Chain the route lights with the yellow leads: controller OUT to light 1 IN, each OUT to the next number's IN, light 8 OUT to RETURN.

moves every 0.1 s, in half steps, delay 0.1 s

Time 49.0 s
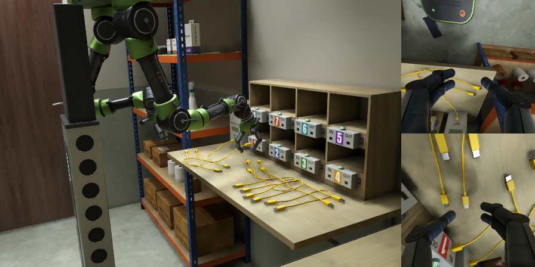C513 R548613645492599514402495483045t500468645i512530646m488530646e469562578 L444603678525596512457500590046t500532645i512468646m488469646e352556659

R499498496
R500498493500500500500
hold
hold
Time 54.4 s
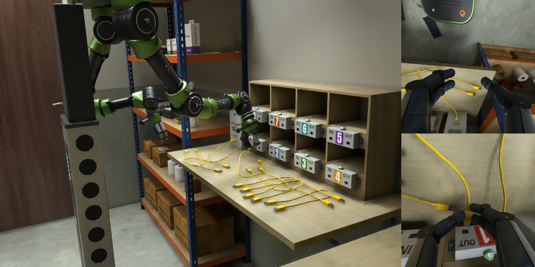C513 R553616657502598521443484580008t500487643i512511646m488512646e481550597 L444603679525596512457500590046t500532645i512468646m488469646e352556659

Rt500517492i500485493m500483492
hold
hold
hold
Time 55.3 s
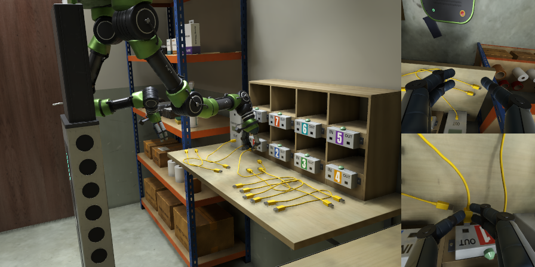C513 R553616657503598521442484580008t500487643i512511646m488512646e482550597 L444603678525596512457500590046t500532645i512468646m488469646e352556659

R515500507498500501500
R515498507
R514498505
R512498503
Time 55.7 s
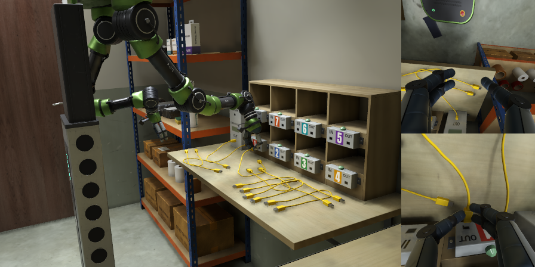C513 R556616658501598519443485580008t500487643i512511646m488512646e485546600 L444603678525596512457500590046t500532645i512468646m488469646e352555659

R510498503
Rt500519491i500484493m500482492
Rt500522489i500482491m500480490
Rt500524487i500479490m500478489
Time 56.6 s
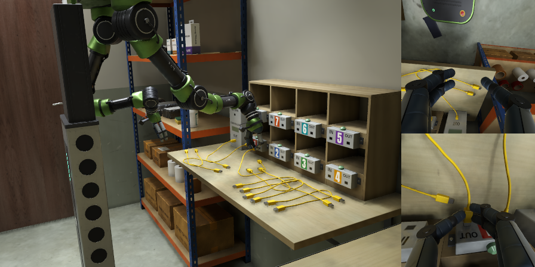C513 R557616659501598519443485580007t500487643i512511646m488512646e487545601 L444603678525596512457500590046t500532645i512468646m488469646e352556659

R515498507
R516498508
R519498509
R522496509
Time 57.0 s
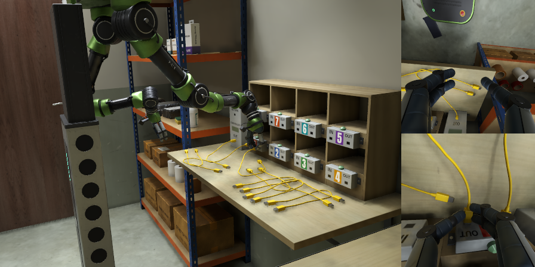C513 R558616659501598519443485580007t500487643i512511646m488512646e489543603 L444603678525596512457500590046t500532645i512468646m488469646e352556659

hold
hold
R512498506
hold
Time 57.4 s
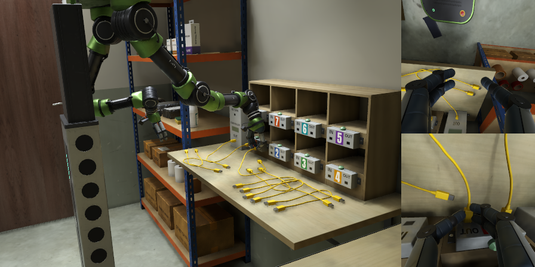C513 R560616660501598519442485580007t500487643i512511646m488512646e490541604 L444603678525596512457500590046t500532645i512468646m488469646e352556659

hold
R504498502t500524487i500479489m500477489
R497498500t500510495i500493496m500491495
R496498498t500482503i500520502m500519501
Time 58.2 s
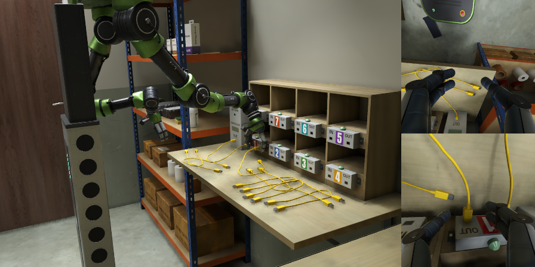C513 R560616660501598519443485580064t500459647i512540648m488540648e489543603 L444603679525596511457500590046t500532645i512468646m488469646e352556659

R477476485500494500500t500496499i500504499
R471470474499482498500i500501500
R466466463499468498500
R463474450497450500500
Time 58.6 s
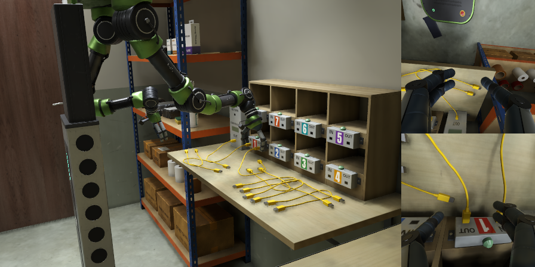C513 R556612657501598519438486577090t500446645i512553647m488553646e485547599 L444603678525596511457500590046t500532645i512468646m488469646e351555659

R467482442496436498500
R474494437496426498500
R480502435496420495500
R483508436496418495500
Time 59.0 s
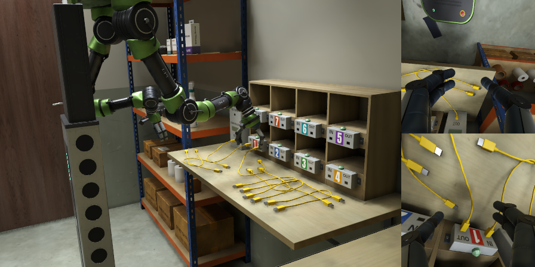C513 R550609648495599516414488549090t500446645i512553647m488553646e477556589 L444603678525596511457500590046t500532645i512468646m488469646e352555659

R485512436496418495500
R488516439496418495500
R493518443498420494500
R500522453499426496500
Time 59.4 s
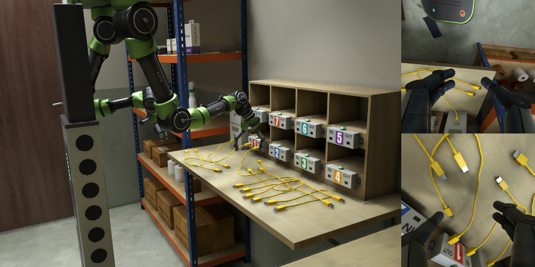C513 R548612638491599510400491503090t500446645i512553647m488553646e469561579 L444603678525596512457500590046t500532645i512468646m488469646e352556659

R511524464499436496500
R523528483500454497500
R532528499500474497500
R525518507
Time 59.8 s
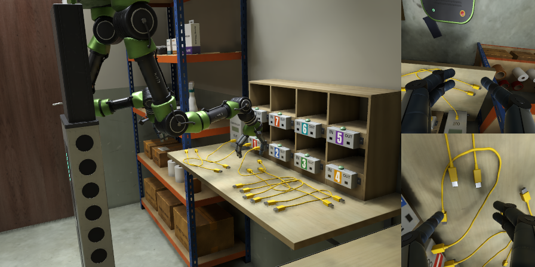C513 R550616632490599506406493468090t500446645i512553647m488553646e467563574 L444603678525596512457500590046t500532645i512468646m488469646e352556659

R512508503500496500500
hold
hold
hold
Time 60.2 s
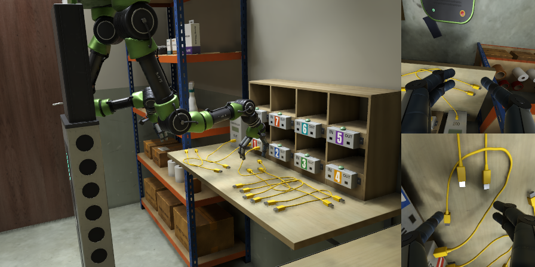C513 R552618633490599506407493465090t500446645i512553647m488553646e470562575 L444603678525596512457500590046t500532645i512468646m488469646e352556659

hold
hold
hold
hold
R503510500
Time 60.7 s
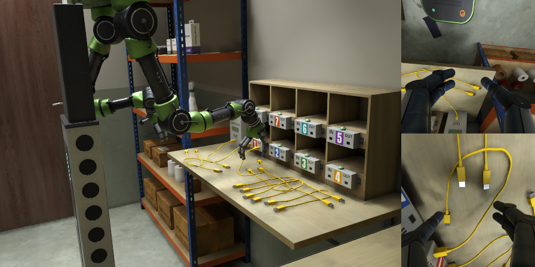C513 R552618633490599506407493465090t500446645i512553647m488553646e470562575 L444603678525596512457500590046t500532645i512468646m488469646e352556659

R507520502
R510530503498500501500
R510532503
R508532501
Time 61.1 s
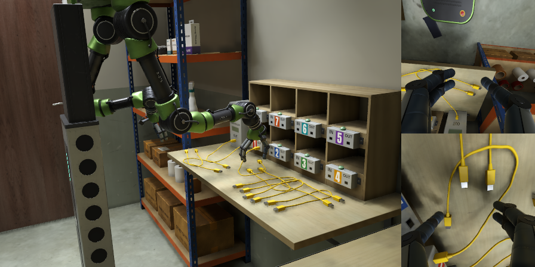C513 R554621634489599506407492465090t500446645i512553647m488553646e471562576 L444603678525596512457500590046t500532645i512468646m488469646e352556659

R506528501
R502522499
R499516498
R492508496
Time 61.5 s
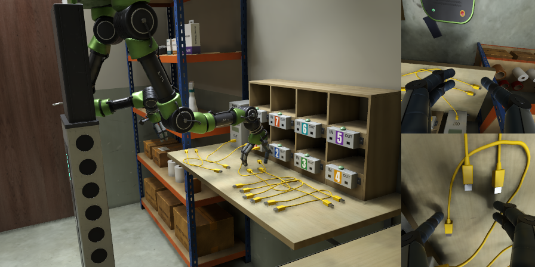C513 R555626634489599505407492465090t500446645i512553647m488553646e473561577 L444603678525596512457500590046t500532645i512468646m488469646e352556659

R487502492
R479500488
R472498486
R469498485
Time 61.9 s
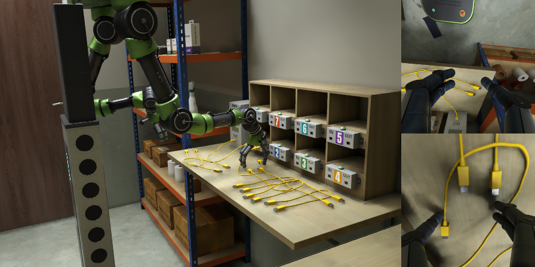C513 R553627633489599505407492465090t500446645i512553647m488553646e471561576 L444603678525596512457500590046t500532645i512468646m488469646e352556659

R469500485
R473500487
R479500488
R487498492
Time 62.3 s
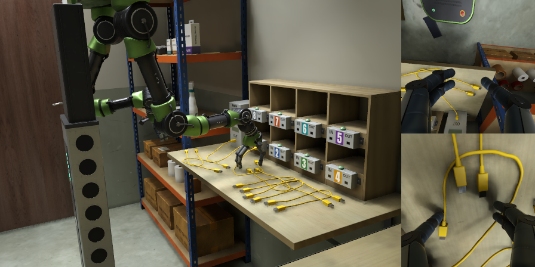C513 R548627631489599505407492465090t500446645i512553647m488553646e467563573 L444603678525596512457500590046t500532645i512468646m488469646e352556659

hold
hold
hold
hold
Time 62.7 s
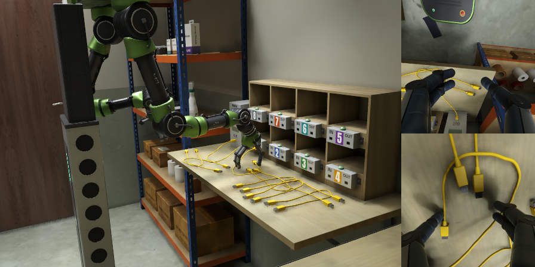C513 R547627630489599505407492465090t500446645i512553647m488553646e465564572 L444603678525596512457500590046t500532645i512468646m488469646e352556659

hold
R499492498t500509500i500492500m500491500
R499484498t500512500i500488500m500488500
R500474500500502500500t500512500i500488500m500488500
R501466502500504500500t500512500i500488500m500488500
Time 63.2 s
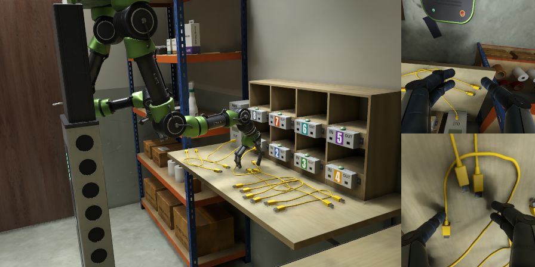C513 R547627630489599505407492465082t500450645i512549647m488549646e465564572 L444603678525596512457500590046t500532645i512468646m488469646e352556659

R506460511502508499500t500511500i500488500m500488500
R509458523504512499500t500507499i500495499m500495499
R519460536506518498500t500519495i500485497m500485497
R525466544506522498500t500502500i500498500m500498500
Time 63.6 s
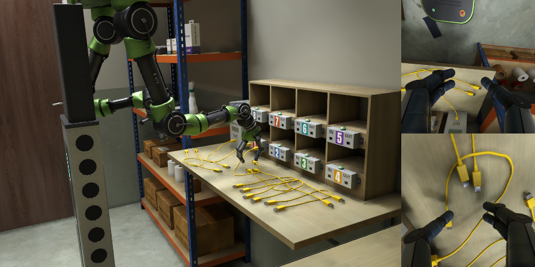C513 R548620632490599507405493469051t500466645i512534647m488533646e466564573 L444603678525596512457500590046t500532645i512468646m488469646e352556659

R530478547508524497500t500512498i500490499m500490499
R530492545508522497500t500493502i500503501m500504501
R527508533506516498500m500504501
R520516520
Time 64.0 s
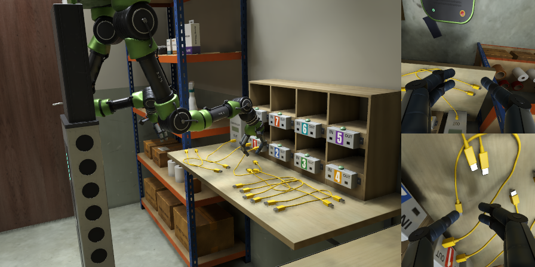C513 R552616639492599511402494480034t500476644i512527646m488526645e471561577 L444603678525596512457500590046t500532645i512468646m488469646e352556659

R512514509t500497501
R504508502
hold
hold
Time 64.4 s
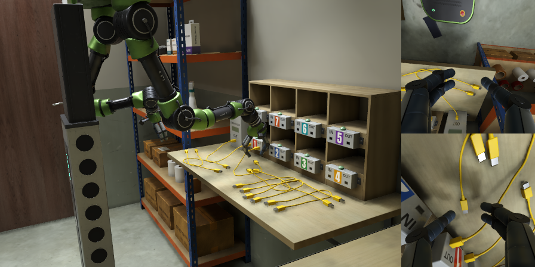C513 R556619642493599513401495485046t500468645i512530646m488531646e474560580 L444603678525596512457500590046t500532645i512468646m488469646e352556659

hold
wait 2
R502498499501508502500
R503498498503518500500
R506496498504528499500
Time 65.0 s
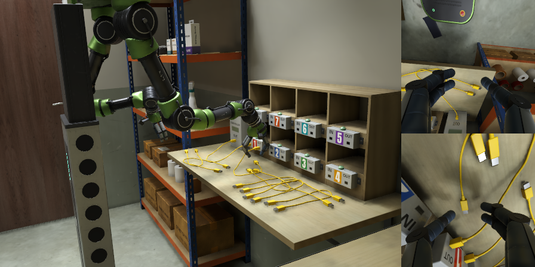C513 R556619642493599514401495485046t500468646i512531646m488531646e474560580 L444603678525596512457500590046t500532645i512468646m488469646e352556659

R506498498504534499500
R504498499506532501500
R504498499503526500500
R502498499503516500500
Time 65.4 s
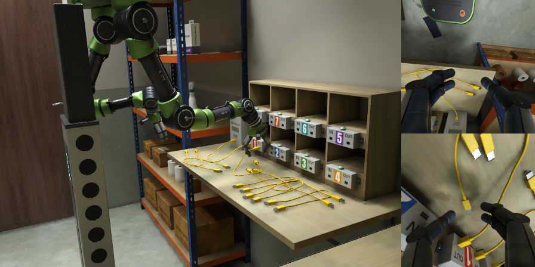C513 R557618642496598518400495503046t500468646i512531646m488531646e474560580 L444603678525596512457500590046t500532645i512468646m488469646e352556659

hold
hold
hold
hold
hold
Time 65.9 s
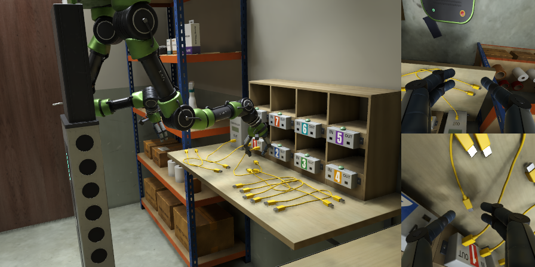C513 R558618642497598519401495510046t500468646i512531646m488531646e474560580 L444603678525596512457500590046t500532645i512468646m488469646e352556659

hold
R499512498t500505500i500496500m500495500
R499524498499498498500
R499536498t500505500i500496500
R499536498t500505500i500496500m500495500
R499534498t500505500i500496500
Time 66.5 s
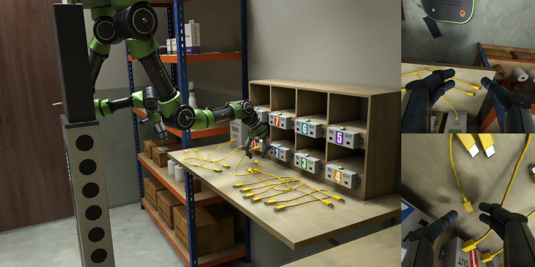C513 R558622642497598518401495509037t500473646i512527646m488527646e474560581 L444603678525596512457500590046t500532645i512468646m488469646e352556659

R498528497t500505500i500496500m500496500
R499520498500500500500t500505500i500496500m500496500
R498514497t500505500i500496500m500496500
Rt500505500i500496500m500496500
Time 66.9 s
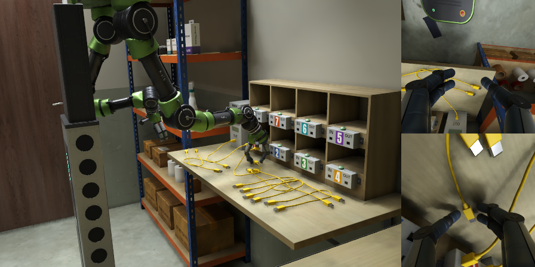C513 R557627642497598518401495509027t500479646i512523646m488522646e474559581 L444603678525596512457500590046t500532645i512468646m488469646e352556659

Rt500505500i500496500m500496500
Rt500505500i500496500m500496500
Rt500505500i500496500m500495500
Rt500500499i500496501m500501500
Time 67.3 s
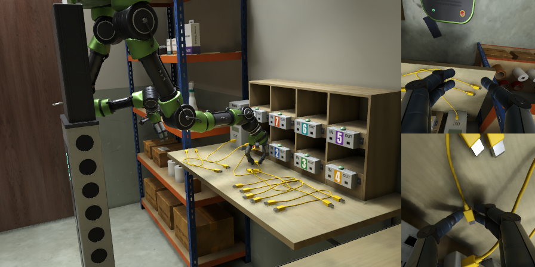C513 R558628642497598518401496509017t500484646i512518646m488518647e474559581 L444603678525596512457500590046t500532645i512468646m488469646e352556659

R497502500t500499500i500496501m500501500
Ri500496501
Ri500495500
Ri500494500
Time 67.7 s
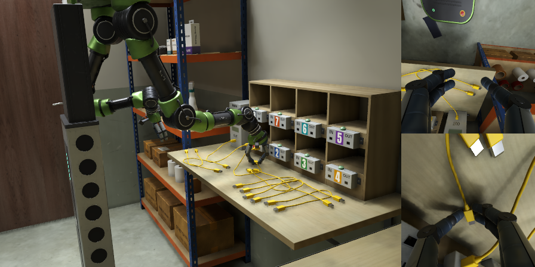C513 R557628642497598518401495509016t500484646i512515647m488519647e474559581 L444603678525596512457500590046t500532645i512468646m488469646e352556659

Ri500494500
Rt500507497i500495498m500495498
Rt500519492i500487494m500486495
Rt500528485i500478489m500478491
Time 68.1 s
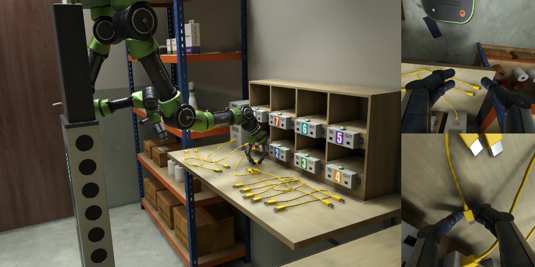C513 R557628642497598518401495509014t500484646i512512647m488518647e475559581 L444603678525596512457500590046t500532645i512468646m488469646e352556659

Rt500528483i500475487m500477490
Rt500527484i500474487
Rt500525486
R499498498i500473486
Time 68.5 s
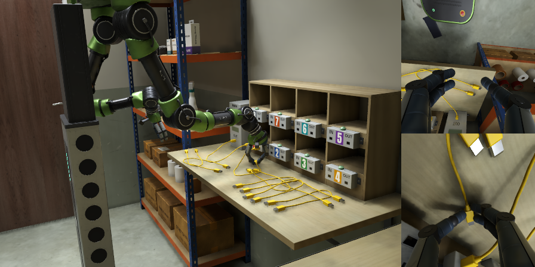C513 R557628642497598518401495509009t500489643i512513647m488516646e475559581 L444603678525596512457500590046t500532645i512468646m488469646e352556659

Rm500477490
hold
Ri500478489m500479491
hold
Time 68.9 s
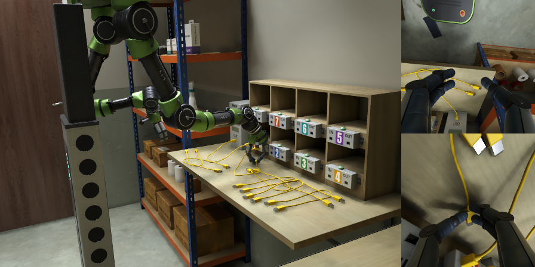C513 R558627643497598518401495509002t500492642i512510646m488512645e474559581 L444603678525596512457500590046t500532645i512468646m488469646e352556659

Rt500518491i500481491m500485494
Rt500515492i500483492m500488494
Rt500512495i500487494m500490496
Rt500501500i500497498m500499499
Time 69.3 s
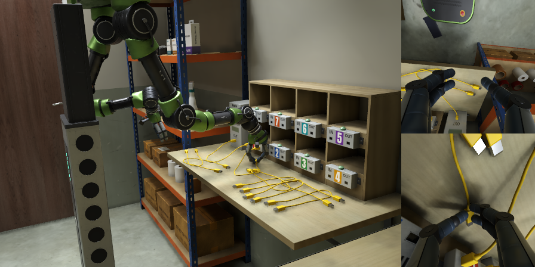C513 R558627643497598518401495509002t500492642i512511646m488512645e474559581 L444603678525596512457500590046t500532645i512468646m488469646e352556659

Rt500490503i500507500m500506501
Rt500487503i500509500m500508501
Rt500487503i500510501m500509502
Rt500493502i500508501m500508502
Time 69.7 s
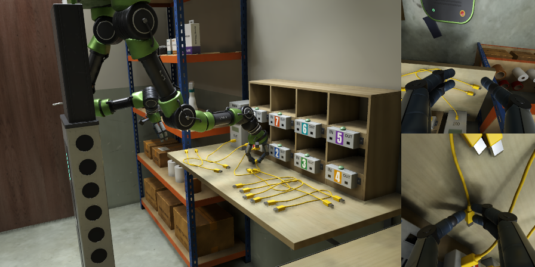C513 R558627642497598518401495509010t500487644i512514646m488514645e474559581 L444603678525596512457500590046t500532645i512468646m488469646e352556659

Rt500498501i500503501m500502501
Ri500499500
hold
R499500498i500499500
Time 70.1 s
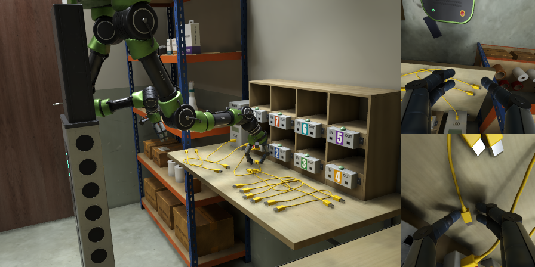C513 R557628642497598518401495509026t500478646i512521647m488521647e474559581 L444603678525596512457500590046t500532645i512468646m488469646e352556659

hold
hold
Rt500501499
hold
hold
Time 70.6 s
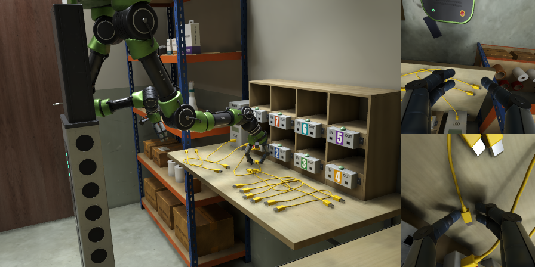C513 R557628642497598518401495509025t500478645i512521647m488521647e474559581 L444603678525596512457500590046t500532645i512468646m488469646e352556659

hold
hold
R502502503
R506504508503502500500
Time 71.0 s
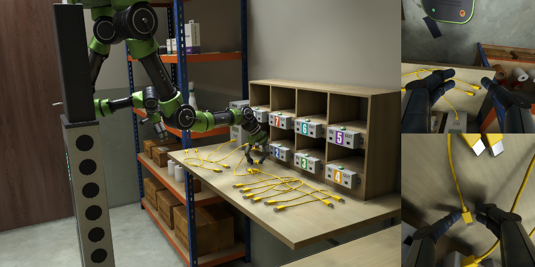C513 R557628642497598518401495509025t500479645i512521647m488521647e474559581 L444603678525596512457500590046t500532645i512468646m488469646e352556659

R506504508
Ri500499500
Rt500499501
hold
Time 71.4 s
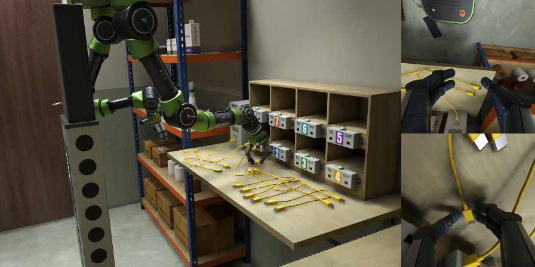C513 R558628644497598519401495510025t500479645i512521646m488521647e476558582 L444603678525596512457500590046t500532645i512468646m488469646e352556659

hold
R500504500499500498500t500504501i500495500m500494500
R501504502499502498500t500504500
Rt500505500i500495500m500494500
Rt500505500i500495500m500494500
R497506500t500501500i500495500m500499499
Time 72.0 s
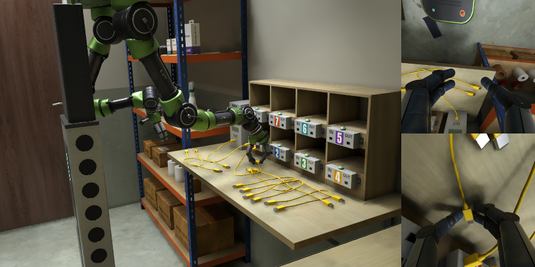C513 R559628644498598518401496510018t500482646i512518647m488517647e476558583 L444603678525596512457500590046t500532645i512468646m488469646e352556659

Rt500499500i500495500m500499499
Ri500495500
Ri500495500
Ri500495500
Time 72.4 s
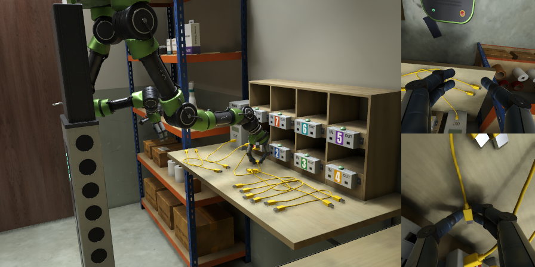C513 R559628644498598518401496511015t500483646i512514647m488516647e476558583 L444603678525596512457500590046t500532645i512468646m488469646e352556659

Ri500495500
Ri500495500
Ri500494500
hold
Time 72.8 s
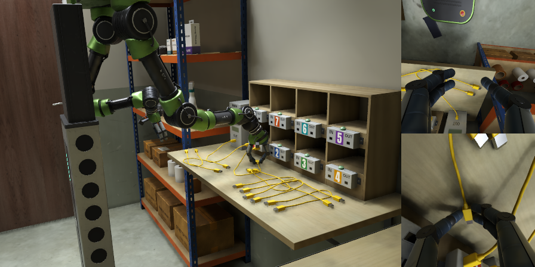C513 R559628644498598518401495511015t500482646i512513647m488515647e476558583 L444603678525596512457500590046t500532645i512468646m488469646e352556659

Rt500508497i500494497m500494498
Rt500520491i500485493m500485494
Rt500529484i500477488m500478489
Rt500528484i500476488m500477489
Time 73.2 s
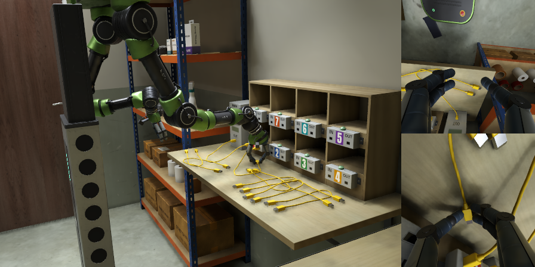C513 R559628644497598518401495511011t500485645i512512646m488514646e476558583 L444603678525596512457500590046t500532645i512468646m488469646e352556659

hold
Rt500526486i500475488
hold
hold
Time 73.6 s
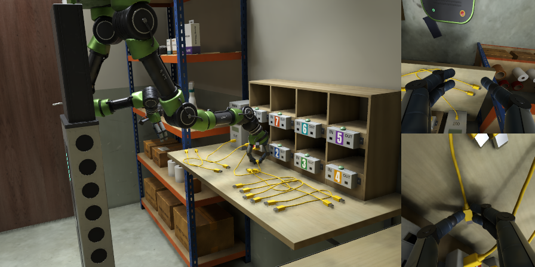C513 R559628644498598518401495511009t500486644i512512646m488514646e476558583 L444603678525596512457500590046t500532645i512468646m488469646e352556659

R494482495500504500500
R487460489500512500500
R483438480501532502500t500524488i500477489m500479490
R480432470502554503500t500518492i500481492m500483493
R483444463504576505500t500521490i500479490m500481492
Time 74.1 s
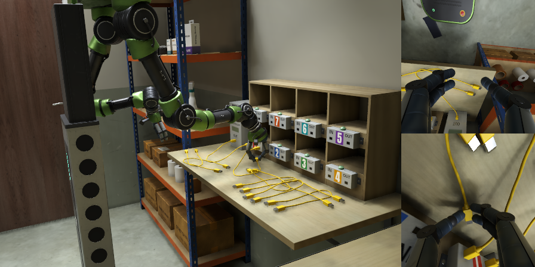C513 R557623643498598519402495518009t500486644i512512646m488514646e474559581 L444603678525596511457500590046t500532645i512468646m488469646e352556659

R489462461504588505500t500523488i500477489m500479490
R498476460505594504500t500526486i500475487m500477489
R504486462505594504500
R516492471505588504500
